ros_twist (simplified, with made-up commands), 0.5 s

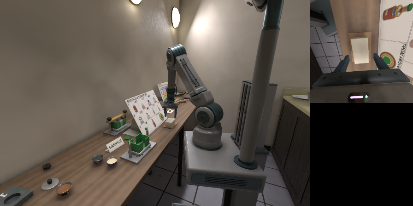R 272 -403 83, 0 0 -100, 96 -30 0, 75. Base. Camera 226 736 516, 15 -95 -27, -99 -15 -1

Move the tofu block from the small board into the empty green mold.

twist: {linear: {x: -0.001, y: 0.014, z: -0.083}, angular: {x: 0.00, y: 0.00, z: 0.02}}
gripper: {position: 0.066}
cmd_vel: {linear: {x: 0.000, y: 0.000}, angular: {z: 0.000}}
